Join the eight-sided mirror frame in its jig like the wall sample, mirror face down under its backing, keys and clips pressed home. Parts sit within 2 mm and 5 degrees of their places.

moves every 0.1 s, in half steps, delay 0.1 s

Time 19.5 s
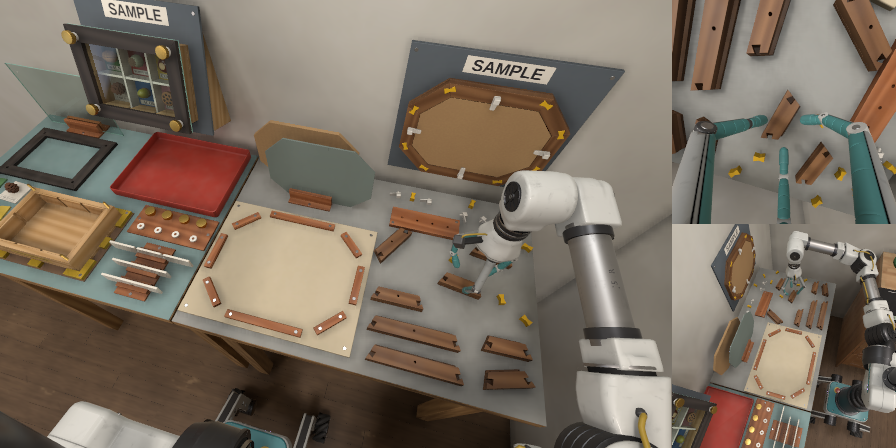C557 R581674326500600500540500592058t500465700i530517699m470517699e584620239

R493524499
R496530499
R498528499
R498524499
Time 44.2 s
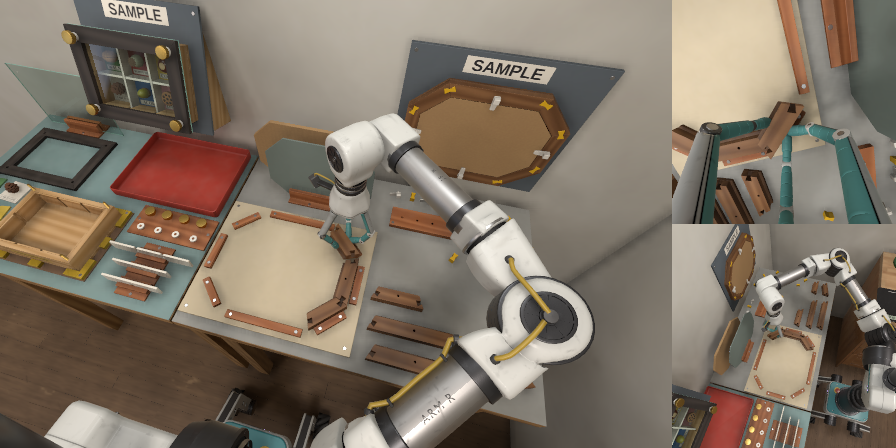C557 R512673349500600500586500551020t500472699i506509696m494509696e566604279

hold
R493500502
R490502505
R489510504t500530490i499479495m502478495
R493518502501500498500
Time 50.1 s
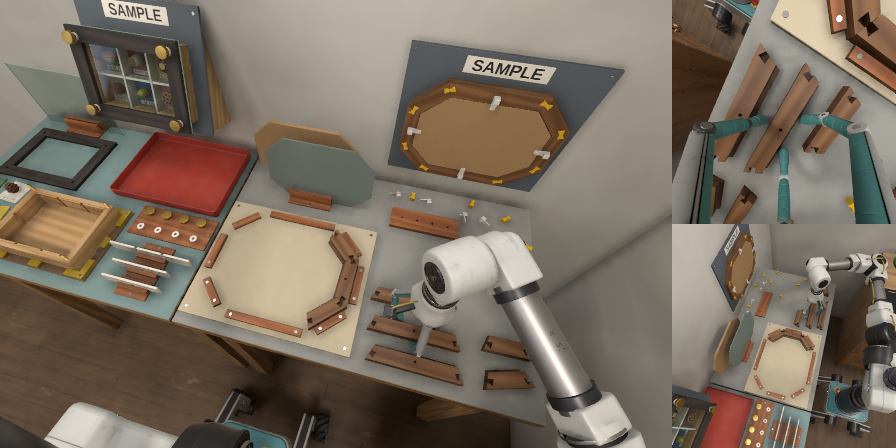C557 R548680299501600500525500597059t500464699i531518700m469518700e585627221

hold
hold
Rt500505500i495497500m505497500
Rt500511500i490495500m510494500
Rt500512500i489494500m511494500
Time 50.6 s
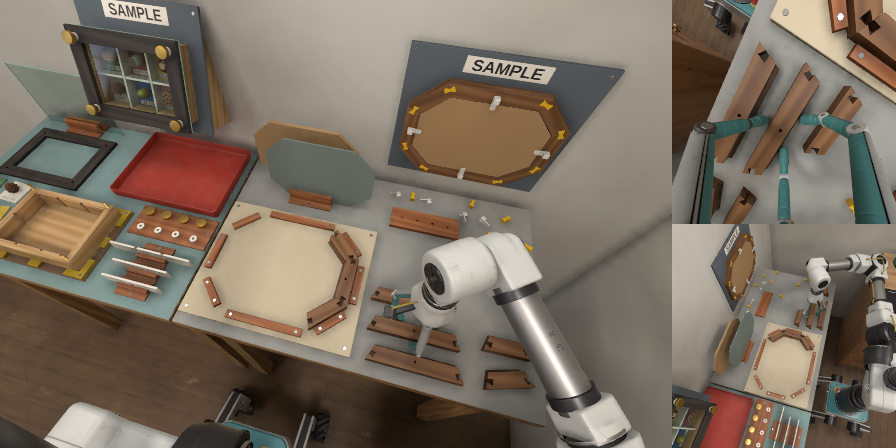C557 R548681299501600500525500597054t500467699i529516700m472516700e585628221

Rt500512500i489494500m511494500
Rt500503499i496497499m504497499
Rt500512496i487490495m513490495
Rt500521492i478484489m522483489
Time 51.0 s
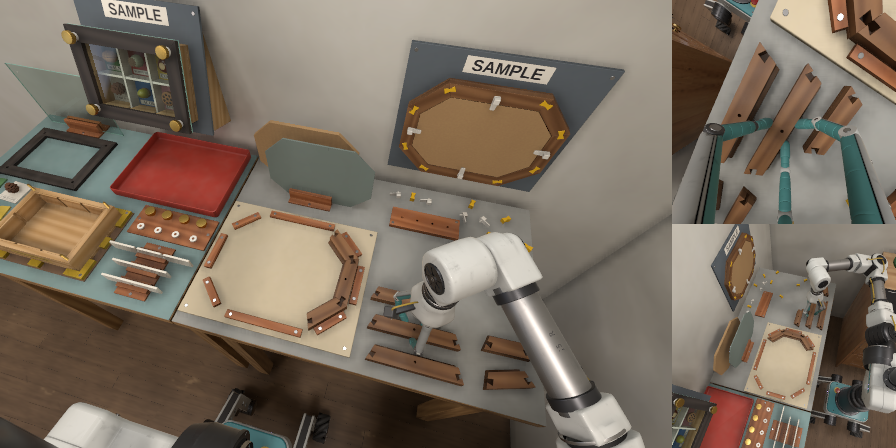C557 R548681299501600500525500597036t500474700i519513700m481513700e585628221

Rt500525491i476482489m524482488
Rt500529490i482482491m518481491
Rt500527492i492482495m509481495
R493490502500504500500i495480496m505480496
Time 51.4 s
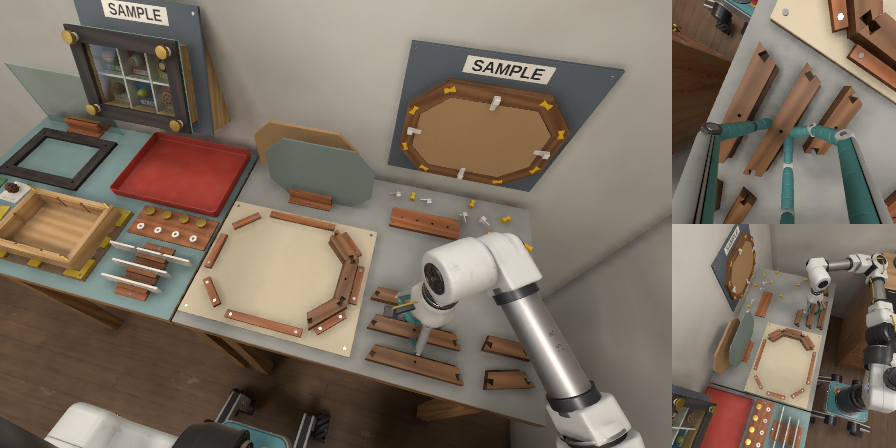C557 R548681299501600500525500597021t500474699i506511695m495511695e585628221

R488478505500510500500i496479496m504479496
R479458516500524500500i497479495m502478495
R465436528500542500500t500528491i498479495m501478495e498464543
R451432542500562500500i499479496m500478496e495452564
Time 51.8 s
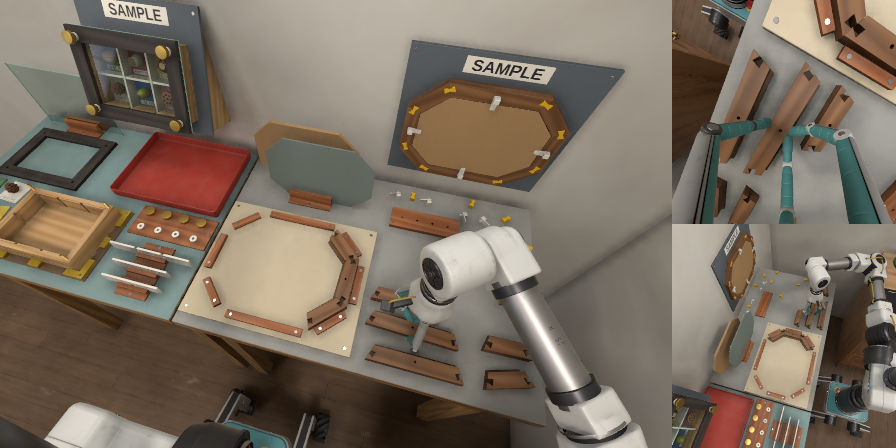C557 R546677300501600500532500595020t500473699i506509696m495509696e585626223

R439444553500578500500i501479496m499478496e493448576
R431466559500588500500i502479496m498478496e489450580
R427482564500594500500t500530490i503479496m497479496e484450584
R424490564502598501500
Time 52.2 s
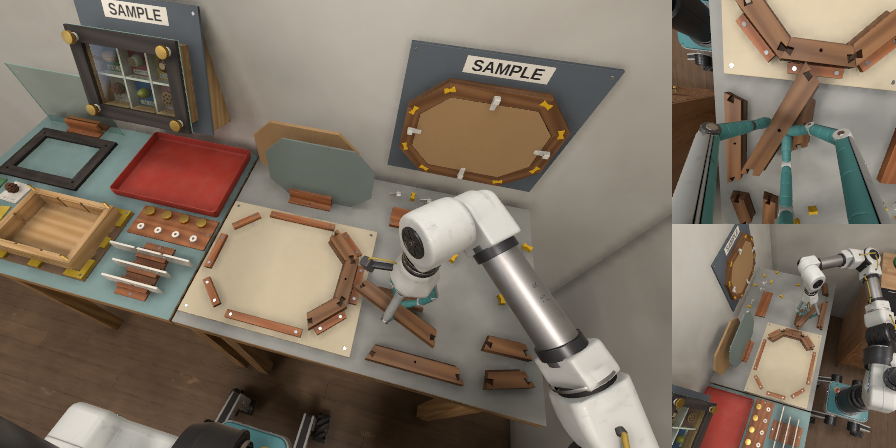C557 R537670309500600500568500573020t500471699i506508696m494508696e584618235

R424494564502598501500
R424496564502598501500
R426498565501598498500
R424498564501598498500e467460579
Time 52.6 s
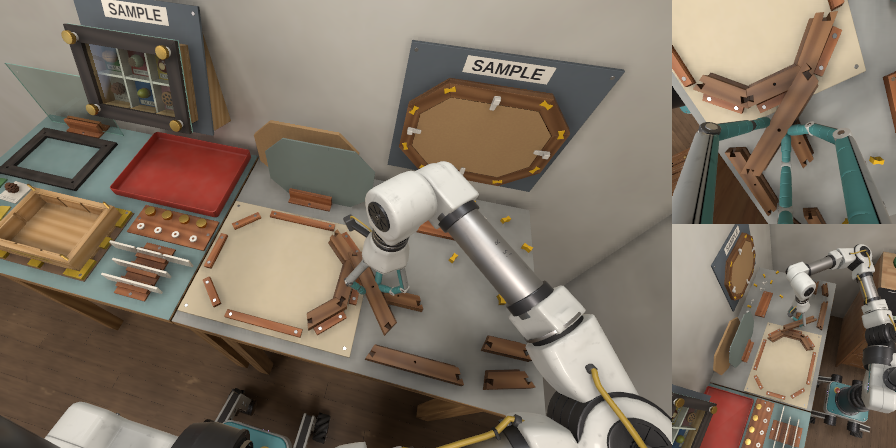C557 R526669319500600500596500529020t500471699i507508696m494508696e580610249

R424498564503598500500e461458577
R427498564502598501500
R427496564502598501500
R424498564502598501500
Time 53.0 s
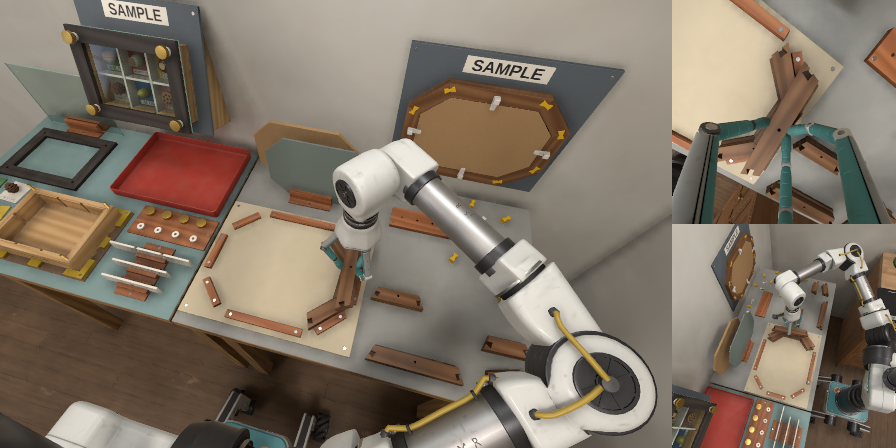C557 R514669330500600500597500475020t500471699i507508696m494508696e574603263

R426498565500598500500e448468574
R426496565501598498500e442464571
R424496564501600498500
R424496564503598500500t500532490i502480497m498480497
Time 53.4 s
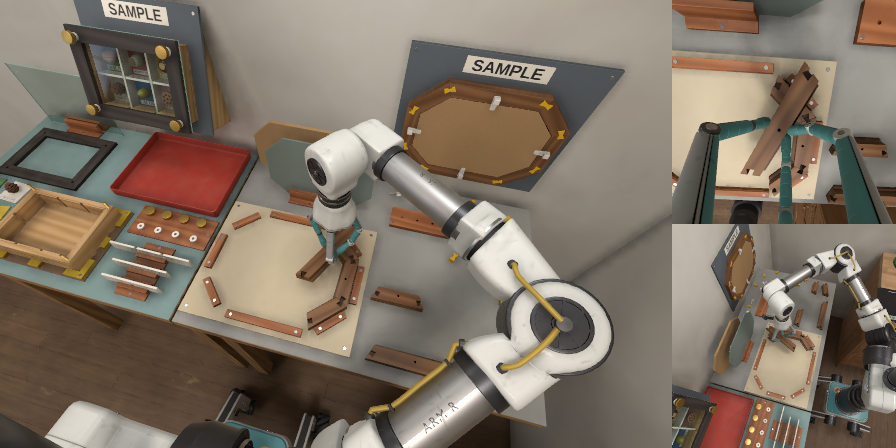C557 R503669341500600499571499429020t500471699i507508696m494508696e565598275

R424498564503598500500
R427498564502598501500
R427498564502598501500e430480561
R431498559502592501500e432478552
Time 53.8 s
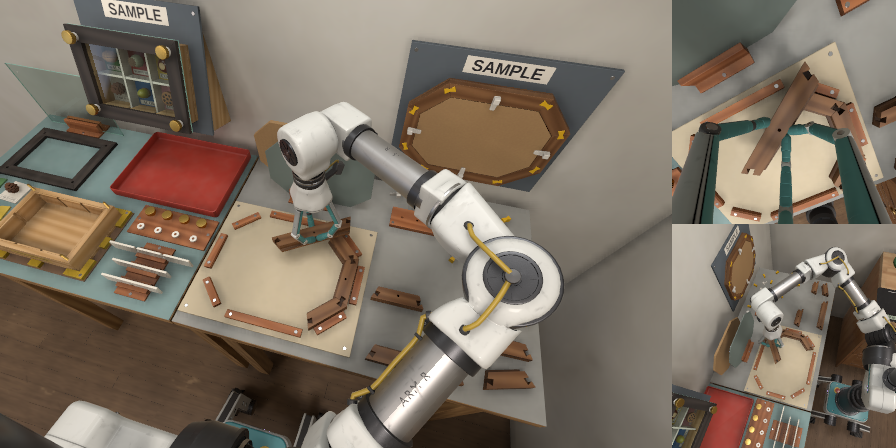C557 R491669351500600500524500403020t500471699i507508696m493508696e555593287

R440500552501580498500
R452506541501562498500
R467514527501542498500
R480516514502524501500
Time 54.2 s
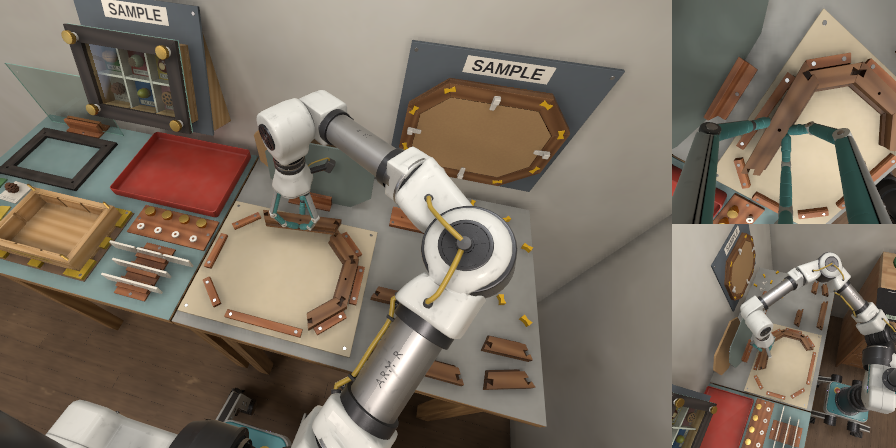C557 R483670360501600499482500402020t500471699i507508696m493508696e544590295

R490512505502512501500
hold
hold
hold
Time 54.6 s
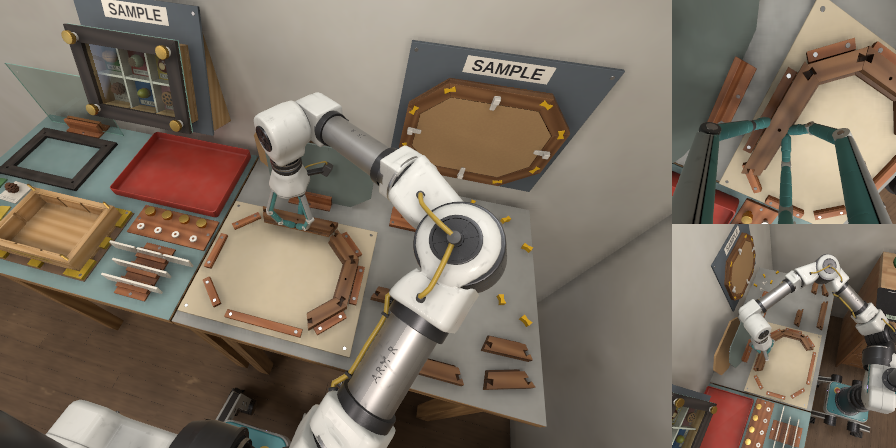C557 R481672361500600500474500403020t500471699i507508696m493508696e542590296

hold
R494500498
R490504497
R488514495
R491520495
R495526496
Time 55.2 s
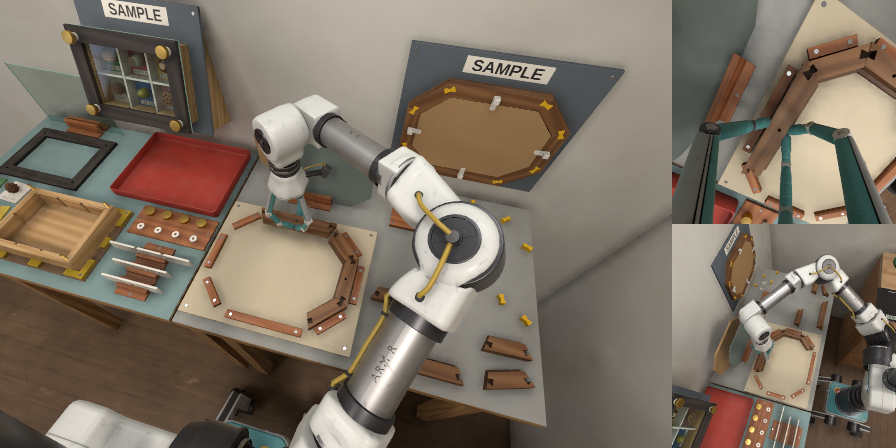C557 R480673361500600500475500403020t500471699i507508696m493508696e542590297

R498526499
R501520498
R500514500
R503508500
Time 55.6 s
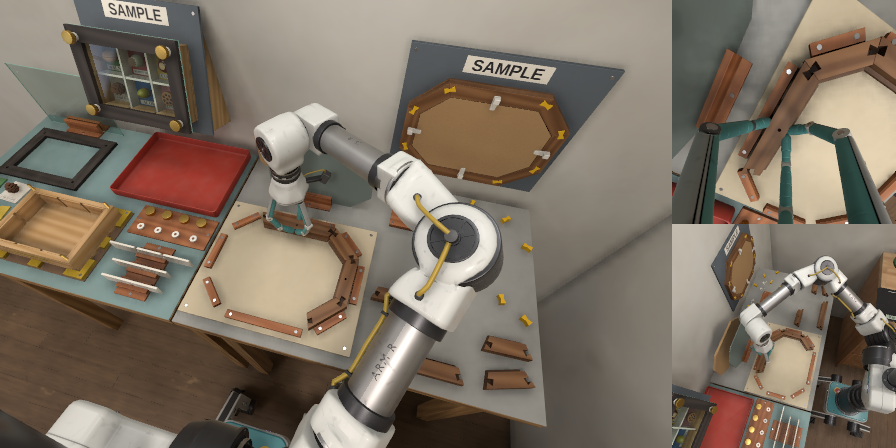C557 R480678361500600500475500403020t500471699i507508696m493508696e542592298

hold
R501502498
R500502500
hold
hold
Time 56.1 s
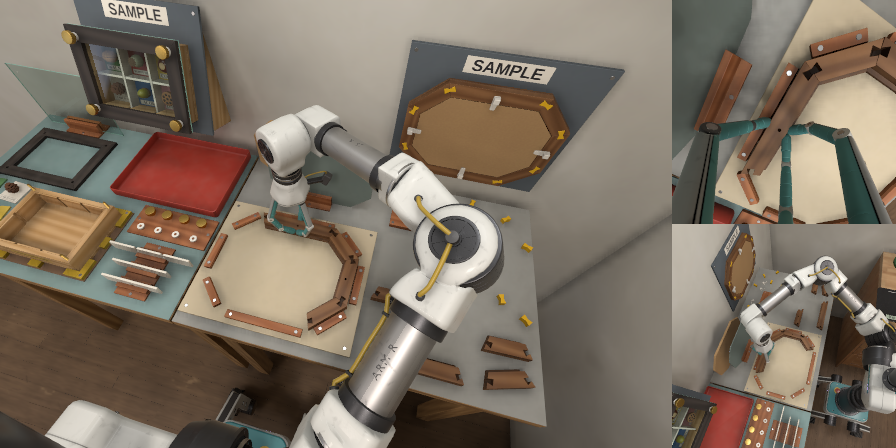C557 R481678361500600500475500403020t500471699i507508696m493508696e543593298

R498498499500500500500
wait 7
Rt500531490i500483497m500483497
Rt500515496i499494499m501494499
Rt500499500i501500500m499500500
Ri501500500m499500500
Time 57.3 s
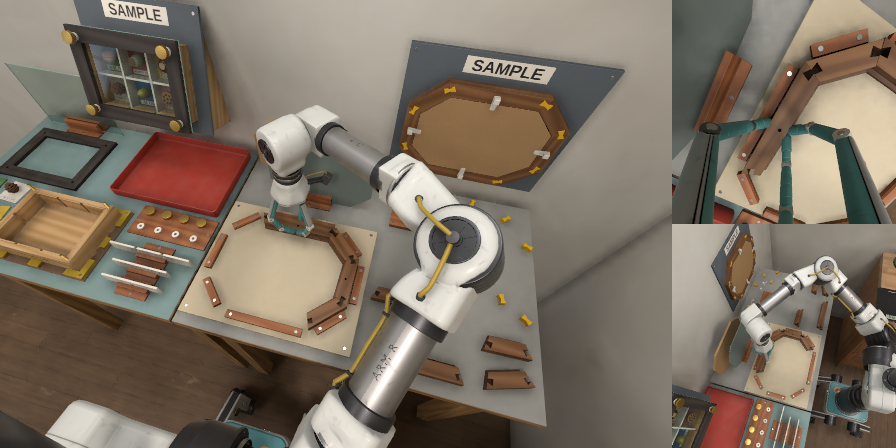C557 R481678361500600500475500403021t500472699i507509697m494509697e543593298

Rt500498500i502500500m498500500
Rt500498500i503500500m497500500
Rt500497500i504501500m496501500
Rt500490500i517506501m483506501
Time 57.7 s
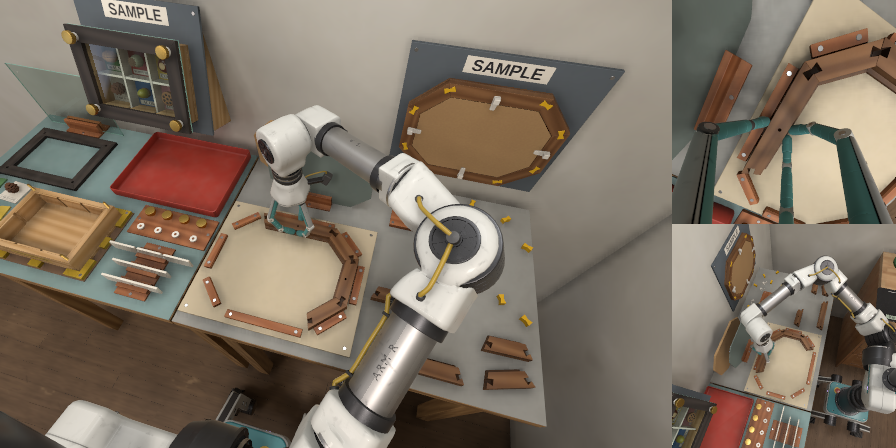C557 R481678361500600500475500403026t500469699i508510697m492510697e543593298

Rt500487500i521508502m479508502
Rt500487500i517506502m483506502
Rt500495500
R498492499t500503501
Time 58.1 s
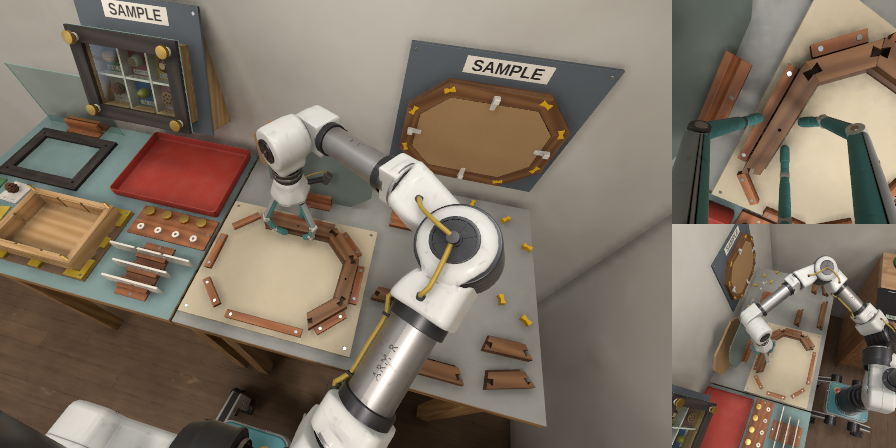C557 R481678361500600500475500403060t500456699i528517699m472517699e543593298

R498482499t500506501m499500501
R498468499t500507500
R498456499t500505500
R498458499t500505500
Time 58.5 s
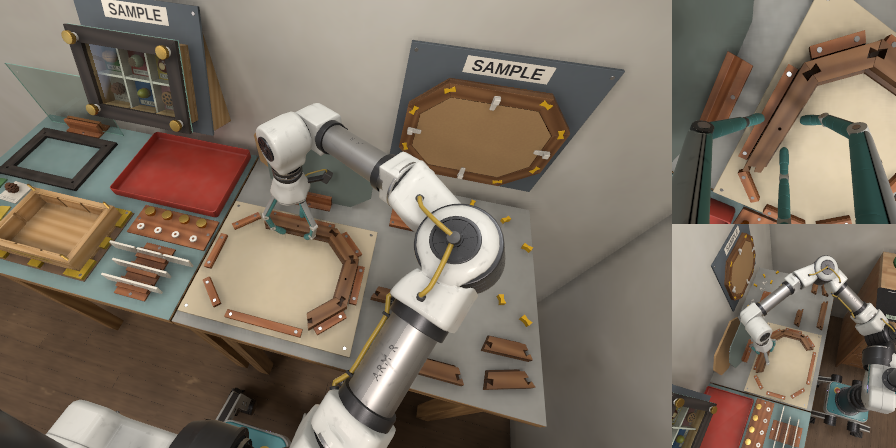C557 R481677361500600500475500403060t500460700i530517699m470518700e543592297

Rt500503500
hold
hold
hold
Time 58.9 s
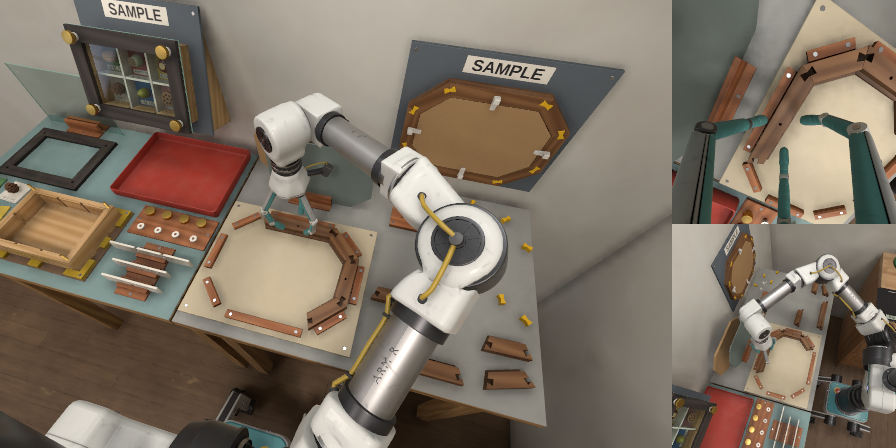C557 R481672361500600500475500403057t500465700i530517699m470518700e543591296

R508484491501498498500t500504500i498499501m503498500
R523472480501494498500t500505500i496498501m505497500
R551468462501486498500t500505500i496498500
R578470443504480498500t500505500i495497500m505497500
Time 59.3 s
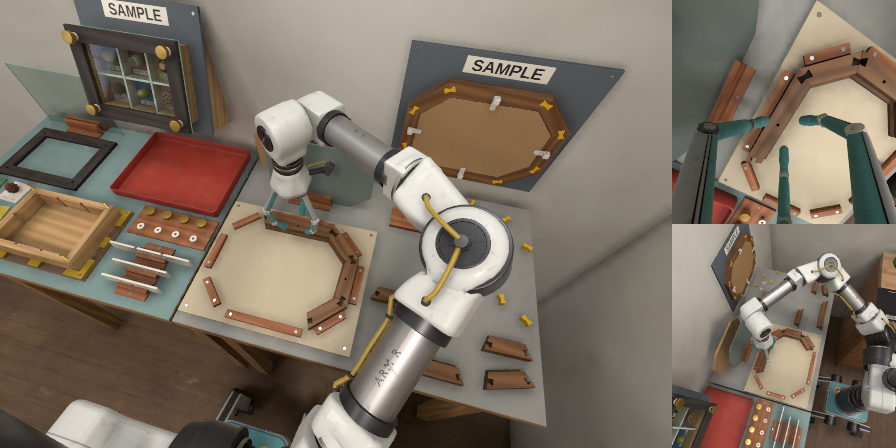C557 R483669359500600501476501403050t500469700i527516700m473515700e544590295

R605482426504472498500t500505500i495497500m505497500e592510410
R625490412505468497500t500505500m505497500e605520390
R636494405505464497500t500505500i495497500m505497500e608528374
R640498401505462497500t500505500i495497500m505497500
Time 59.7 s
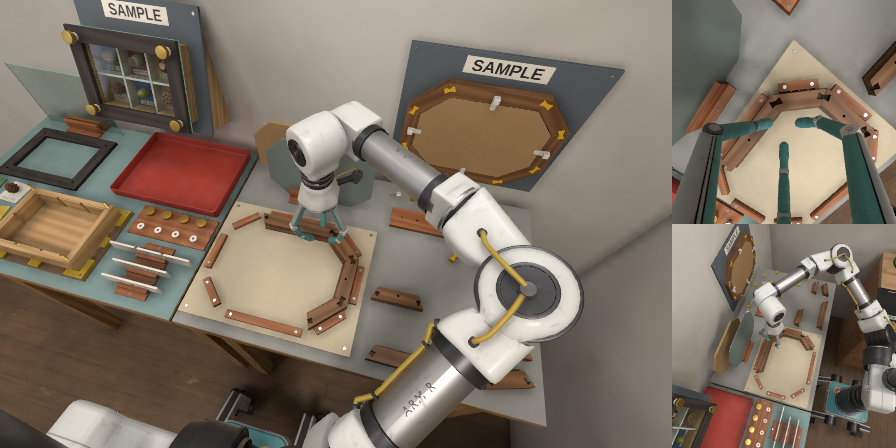C557 R500667348501600504491504400037t500475700i522513700m479512700e557590282

R640498401505462497500t500505500i495497500m505497500
R640498401505462494500t500505500i495497500m505497500
R640498401505462494500t500505500i495497500m505497500
R640498401505462494500t500505500i495497500m505497500e565578347
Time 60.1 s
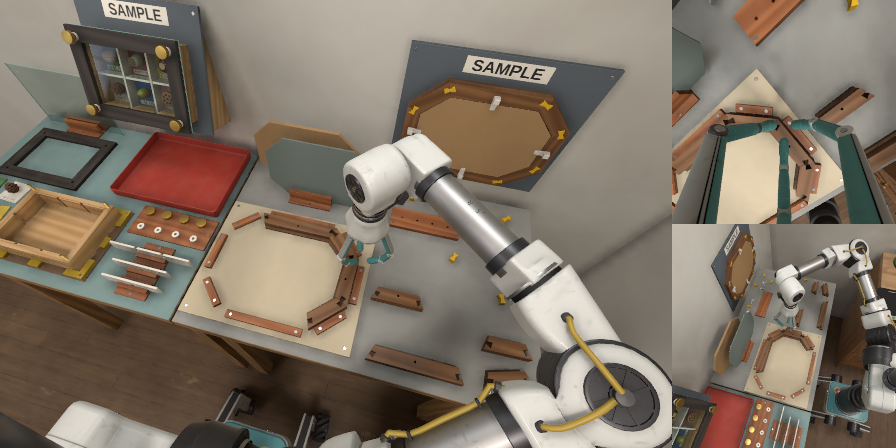C557 R523667333501600508512508401024t500481700i516509700m485509700e573598259

R640498401504462493500t500505500i495497500m505497500
R640498401504462493500t500505500i495497500m505497500
R640500401504462493500t500505500i495497500m505497500
R640500401505462491500t500505500i495497500m505497500
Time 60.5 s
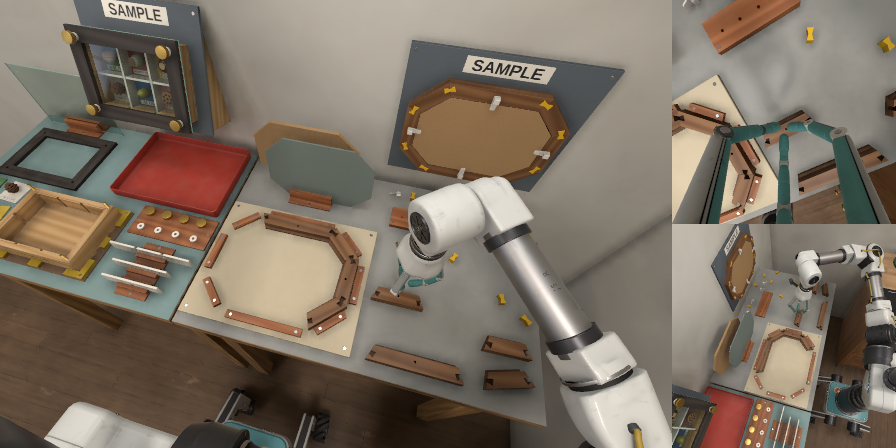C557 R546666318502599512533510406010t500488700i510506700m491505700e583611235

R640498401505462491500t500505500i495497500m505497500
R640498401505462491500t500505500i495497500m504498500
R640498401503464490500t500505500
R640498401503464490500t500504499i495497498m506497498
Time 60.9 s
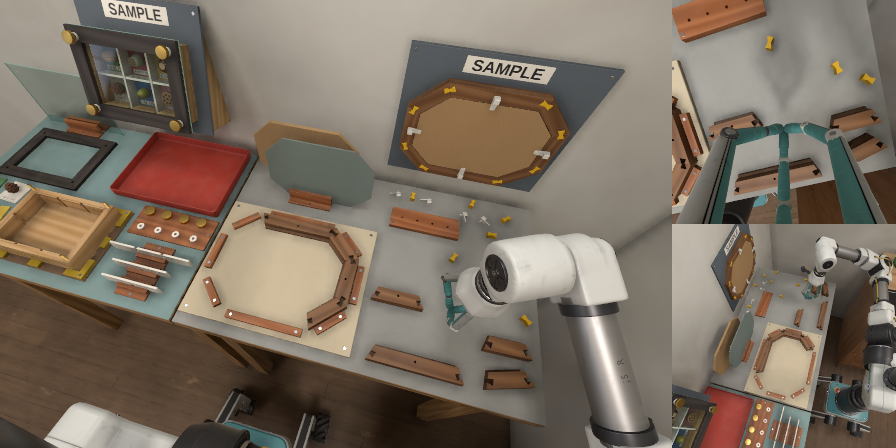C557 R568667302503599516552512415000t500493700i506503700m495503700e584629214

R629498408503466490500t500506498i492495497m509495497e479566417
R614498416502470491500e477546428
R587498435501476493500e481526445
R560496454502482494500i492496497e486514461
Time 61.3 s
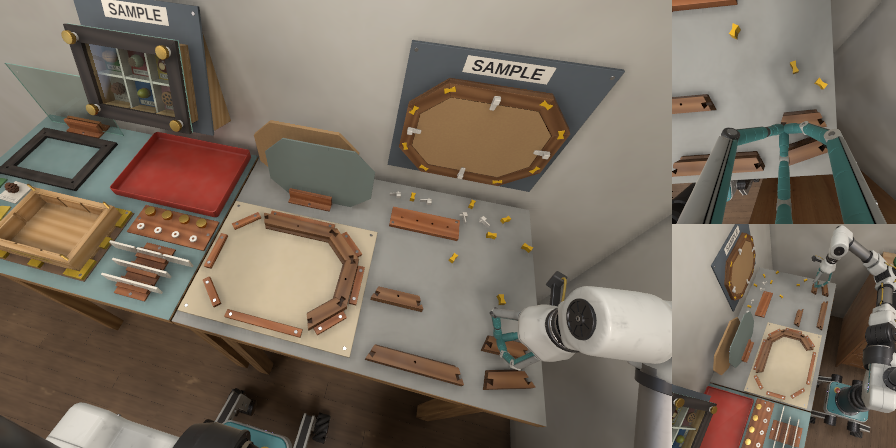C557 R589667288504598519567511426000t500494700i505503700m496503701e581641200

R532496475501490496500
hold
R504496495
hold
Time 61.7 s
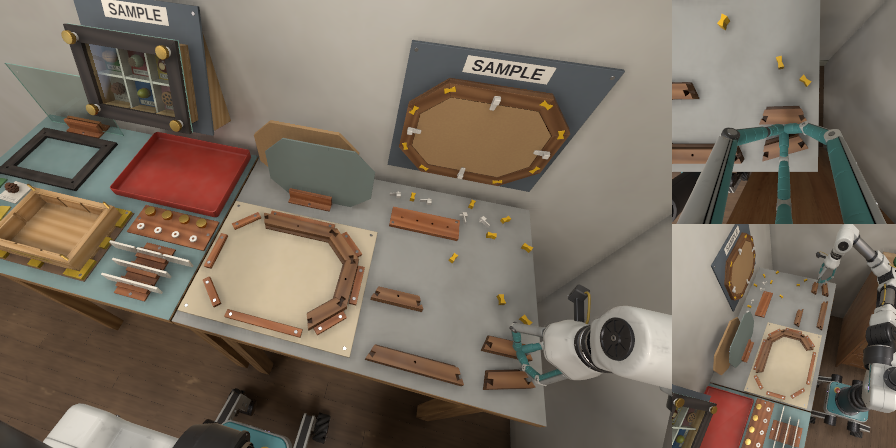C557 R595667284505598520571510431000t500494700i505503700m496503701e579642195

hold
Rt500505498i493496497m507495497
R497500500
R499512510
R502526520
R502540528
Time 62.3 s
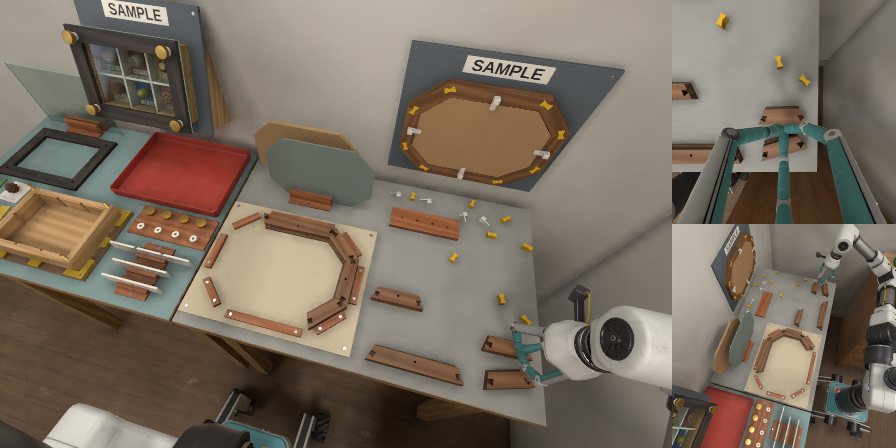C557 R595667284505598519571510431000t500494700i505503700m495502701e579642195

R504546529
R504542527m507496497
R503534521
hold
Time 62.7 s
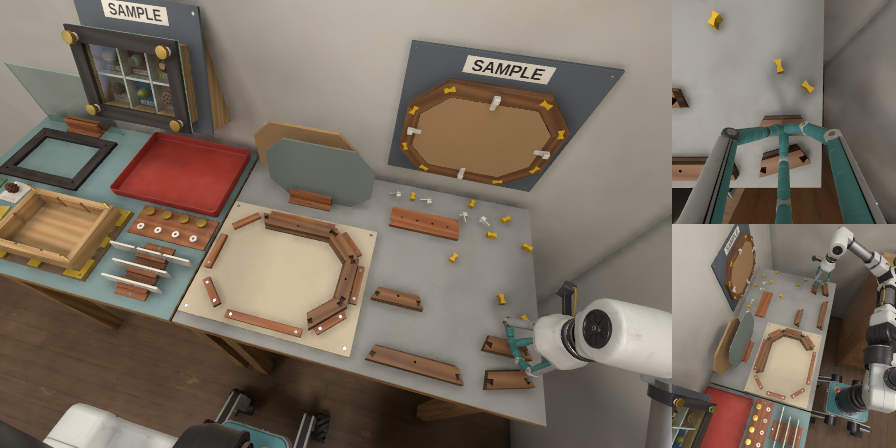C557 R596674289505598519571510431000t500494700i505503700m495502701e579642196

hold
Rt500504498
hold
hold
hold
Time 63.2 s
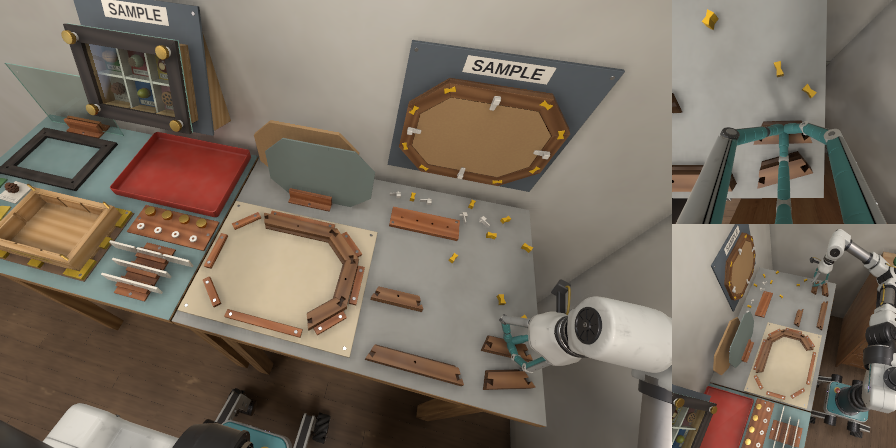C557 R597677291505598519571510431000t500494699i505502700m495502701e579641196

R498500499i494496497
R498504499
R498508499
R496508499
R493508496m506497497
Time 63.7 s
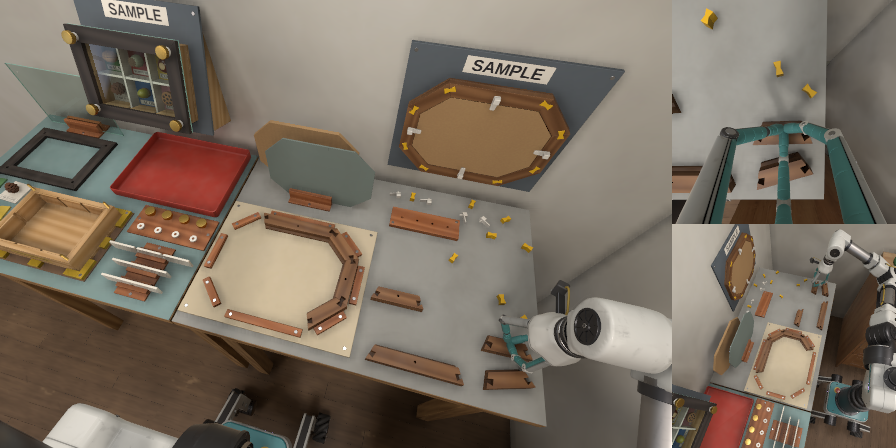C557 R597678291505598520571510431000t500493699i505502700m496502700e579642196

R490506497
R488506495
R484506494
Rm504496498
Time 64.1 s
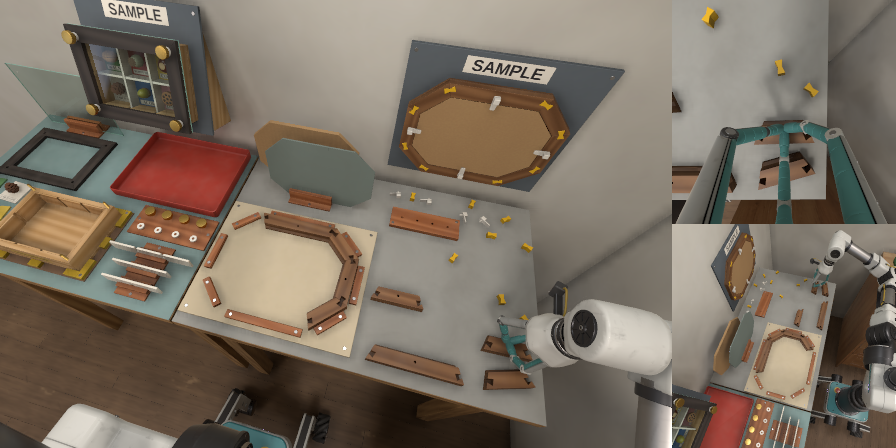C557 R596678290506598520571510430000t500494699i506502700m497502699e579642195

R491504495
R494496498i493497497
R495484496t500509497i487494495m510493496
R493464484t500514494i480490491m517489492
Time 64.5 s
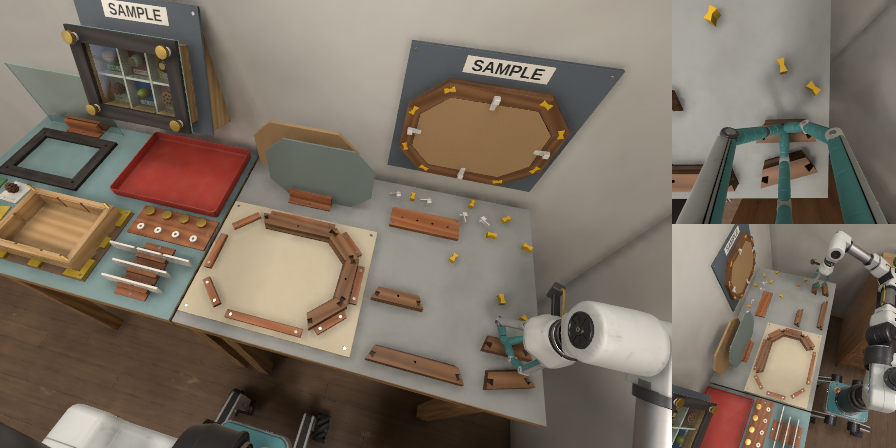C557 R595678290506598520571510431000t500494699i506502700m497502699e579642195

R489444472t500515494e500504500
R487436466e500504500
R487442466m518489492e498508499
R491458477
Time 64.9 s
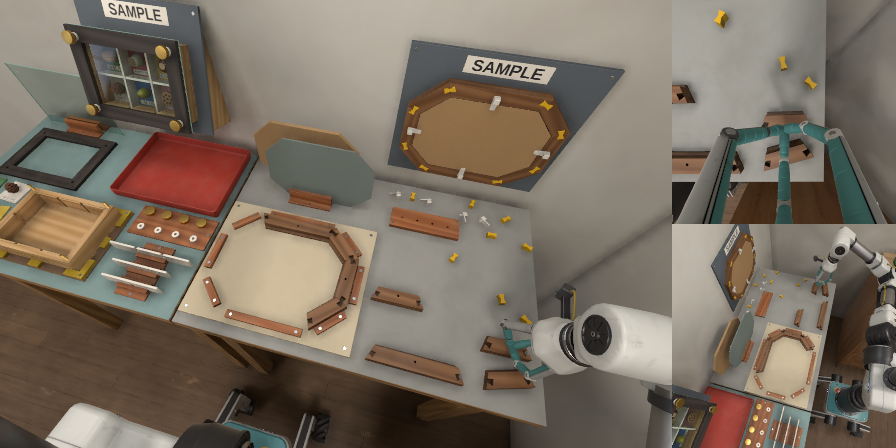C557 R594670286505598520571510431000t500495699i505502699m497502699e579642195

Rt500514495i480490491m519489491
Rt500510497i485492494m514491494
R497496497t500503499i493497498m506496498
Ri494497498
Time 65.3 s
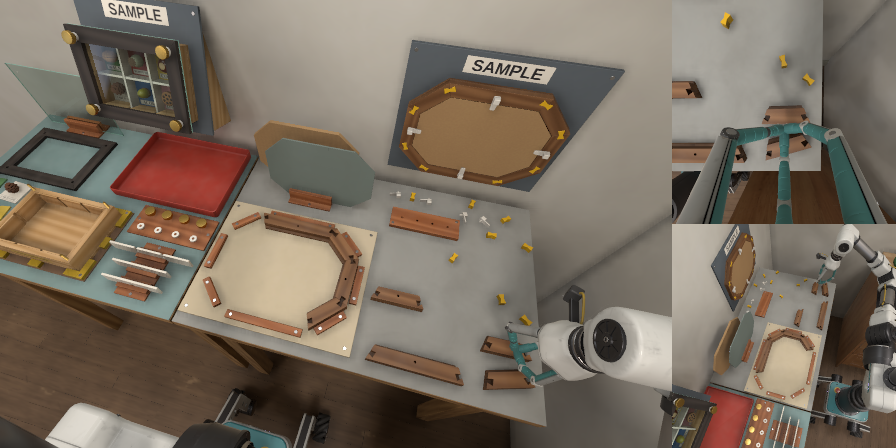C557 R593667284505598520571510431000t500495699i505502700m497503700e579643195

hold
Rm506497497
R497496500499508502500t500496500i502501499m498501499
R499496502497516503500t500481501i516509500m483510500
R499496504494536508500t500471500i525515500m474515500
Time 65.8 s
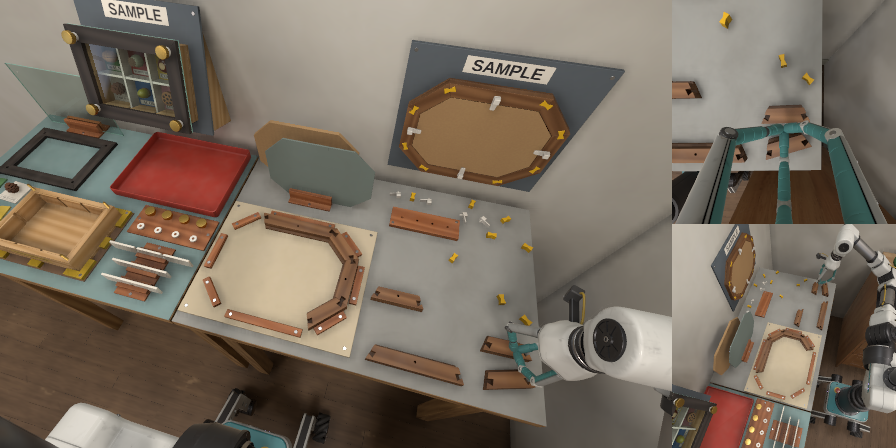C557 R593667284505598519570510429002t500492699i507502700m495503699e579643195

R502496507492554512500t500476500i523514500m476514500
R503496508490574515500
R504496511487588515500
R504498511485596514500i501501500m499500500
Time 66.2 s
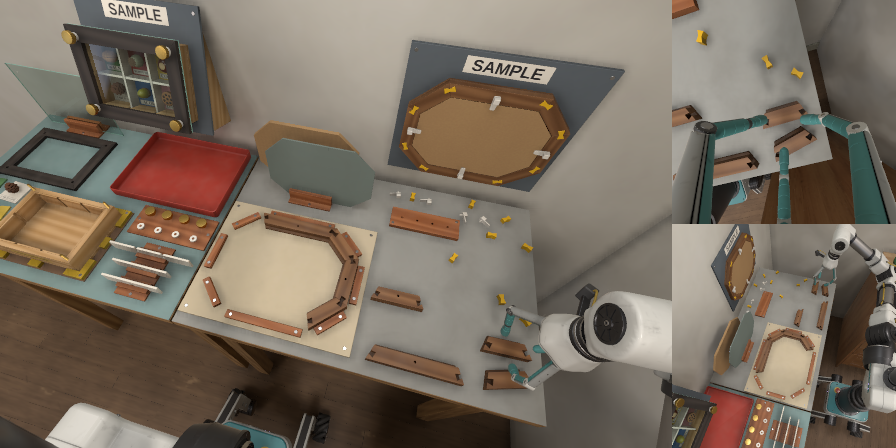C557 R594667285504599513545510411059t500464699i531517700m469518699e580640198

R502500513484596513500
R502512510485586508500t500501500i499500500m501499500
R501526508486572507500
R500534506490550502500
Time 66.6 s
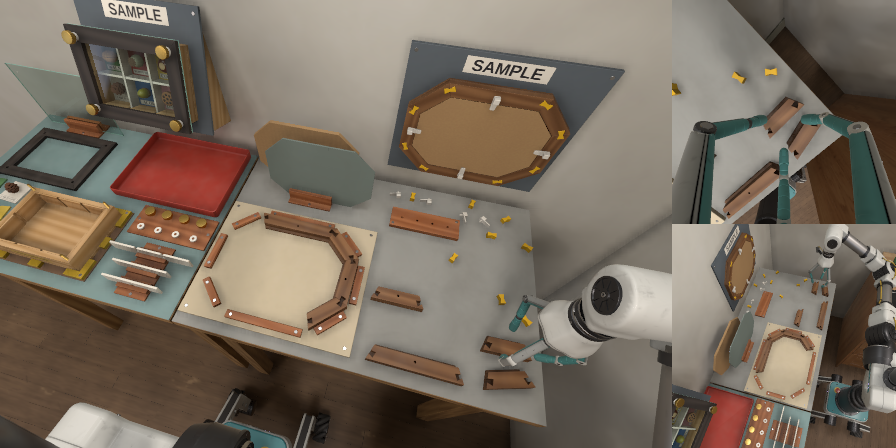C557 R594668286501600504496504400059t500464699i531518700m469518699e582635204

R500532503494532500500
R500522500497516500500
hold
hold
